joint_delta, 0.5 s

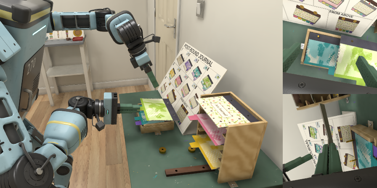R joints 44 39 -71 126 -48 -77 -6, 464 -144 130, 99 -1 -13, -13 1 -99, 1. L joints 109 7 -90 88 64 -86 -99, 548 -35 200, 41 0 -91, 0 -100 0, 110. Torso joints 450. Base. Camera 390 -822 543, 12 88 -46, 99 -16 -3

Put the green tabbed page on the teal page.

R504329457366444472484499 L499499499499500501500500 B500500500
